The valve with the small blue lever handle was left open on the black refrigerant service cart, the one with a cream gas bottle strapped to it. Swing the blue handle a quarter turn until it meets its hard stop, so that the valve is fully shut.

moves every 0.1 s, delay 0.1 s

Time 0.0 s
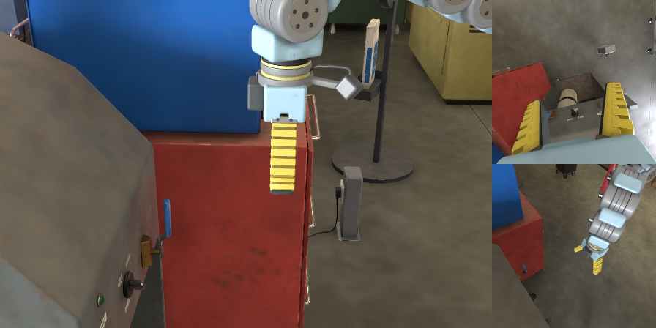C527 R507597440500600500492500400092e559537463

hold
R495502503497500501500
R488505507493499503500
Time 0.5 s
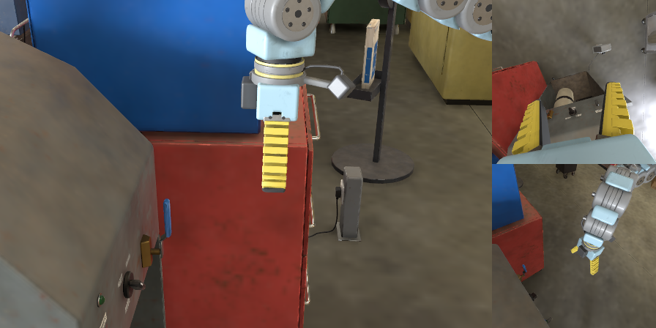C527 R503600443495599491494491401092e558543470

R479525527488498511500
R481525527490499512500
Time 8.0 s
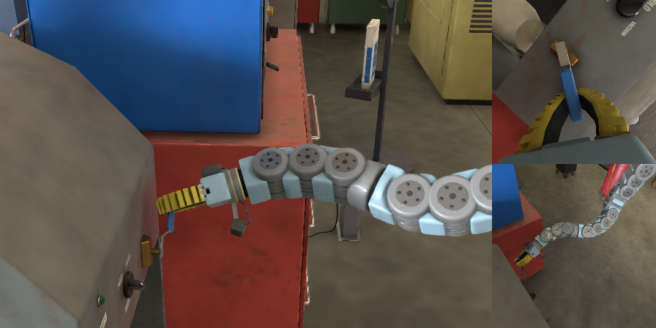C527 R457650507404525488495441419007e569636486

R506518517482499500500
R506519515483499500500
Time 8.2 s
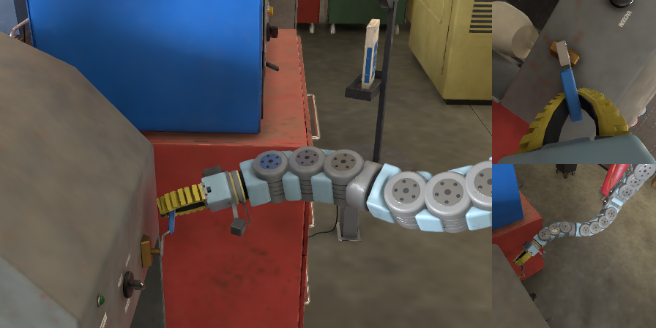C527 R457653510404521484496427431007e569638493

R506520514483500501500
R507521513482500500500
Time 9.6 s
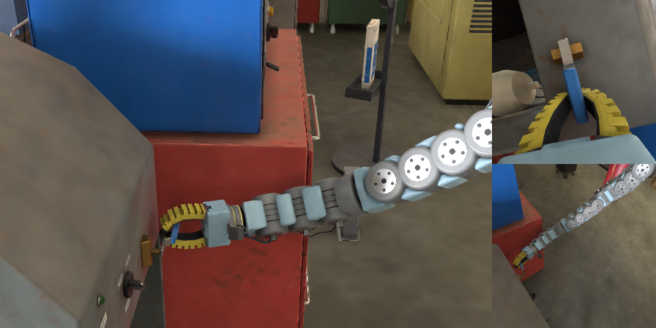C527 R455669515403499475500400501009e569645518

hold
hold
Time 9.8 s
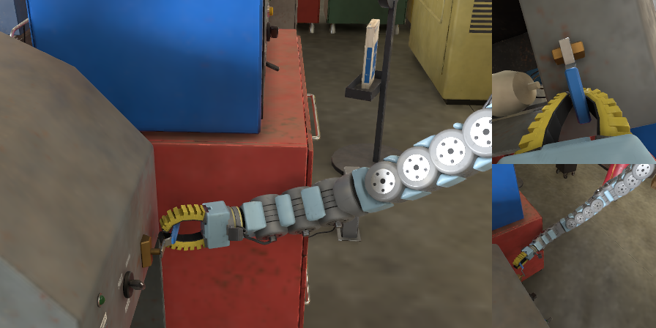C527 R455669515403500475500400501011e569645518

hold
hold
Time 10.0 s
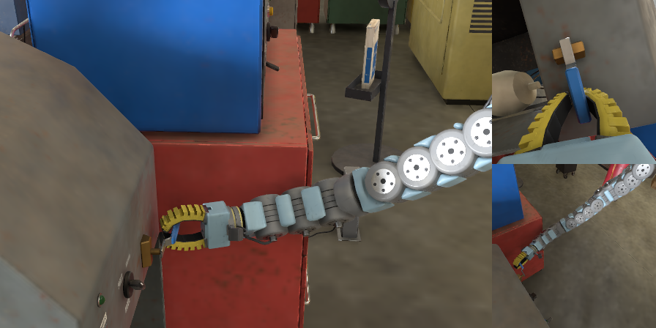C527 R455670515403500475500400501011e569645518

R512509500500500500510
R510502500500500500527
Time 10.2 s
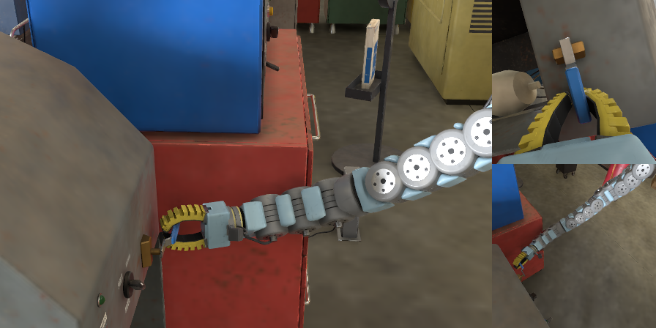C527 R455670515403500475500400501012e569645518

R508496500501500501500
R504489499501500502524
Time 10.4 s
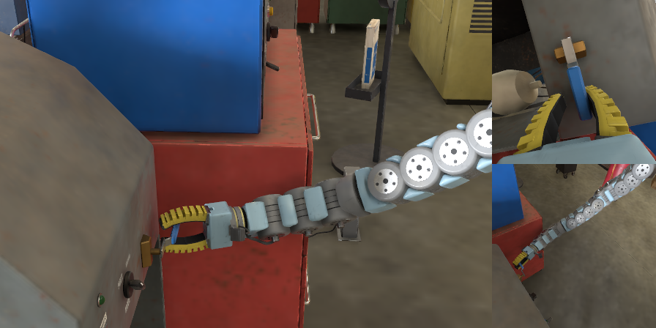C527 R458670515403501475499400501046e570645517

R507490499
R516495500500499501528
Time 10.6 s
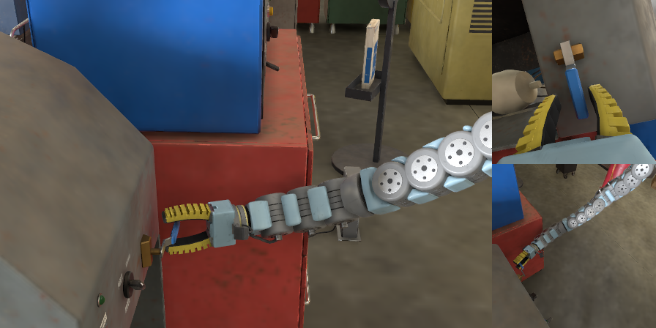C527 R458667515403500475500400500065e572645515

R522499499e517511476
R522499499500500500500
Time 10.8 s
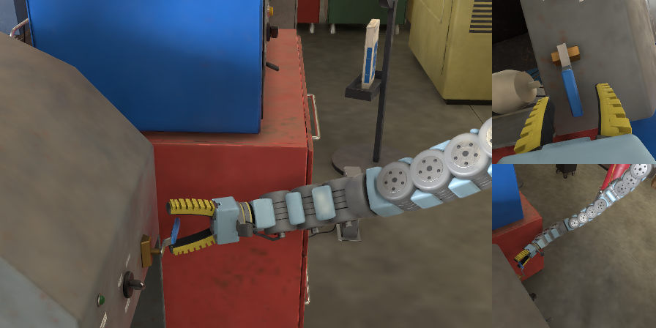C527 R462667515403500475500400500085e575647510

R523501497
R526500498500500501505
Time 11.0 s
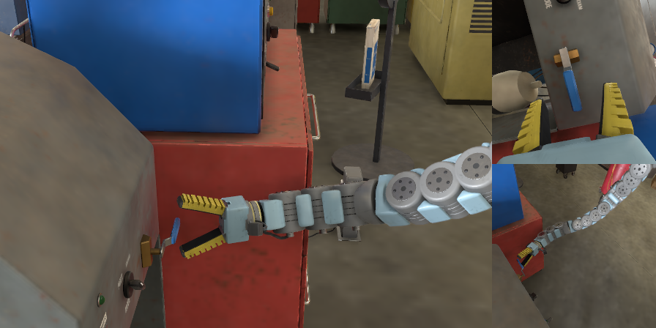C527 R466667515403501475499400500087e577648506

R531500498
R535501496
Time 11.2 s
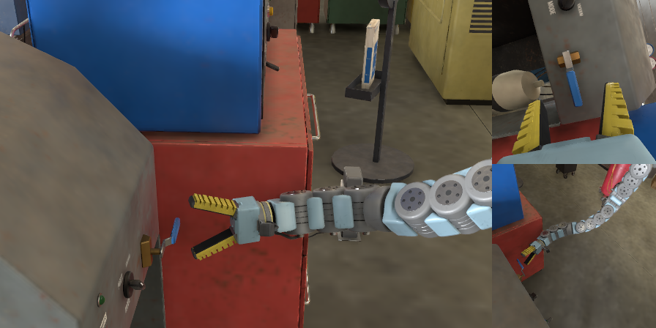C527 R474667515403501475499400500092e582651497

R533501496
R526499497
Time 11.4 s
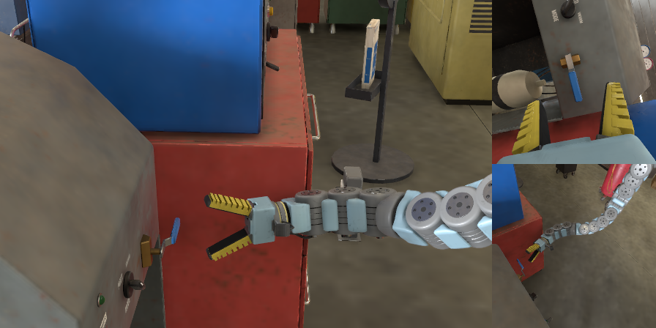C527 R482667514403501476499400500092e587653491

R513498499
R503499499
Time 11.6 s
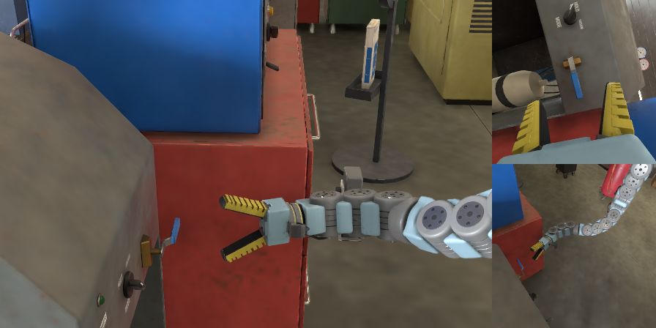C527 R487667514403501476499400500092e589654489

hold
hold
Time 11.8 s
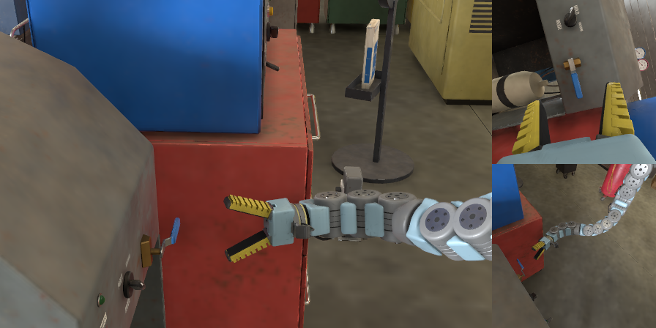C527 R487667514403500475500400500092e589654489

hold
hold
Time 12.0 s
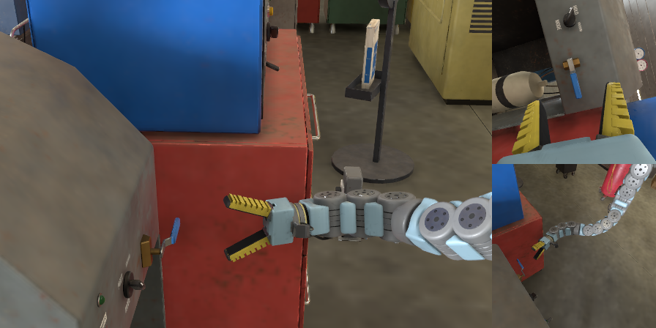C527 R487667514403500475500400500092e589654490

hold
hold
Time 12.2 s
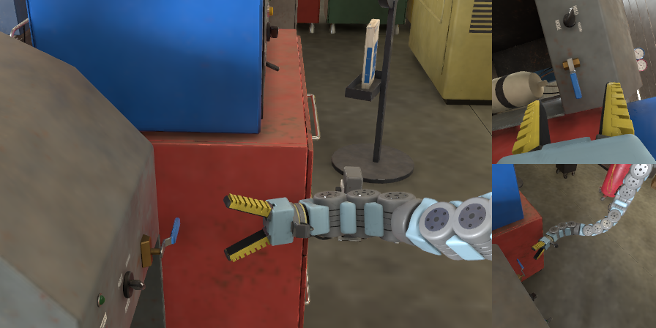C527 R487667514403500475500400500092e589654490

hold
hold
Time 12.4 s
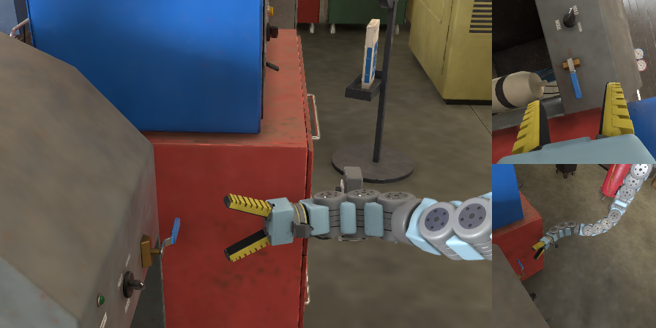C527 R487667514403500475500400500092e589654490

hold
hold
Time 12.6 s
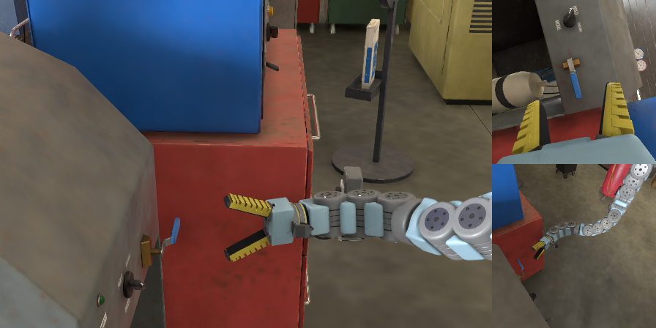C527 R487667514403500475500400500092e589654490

done
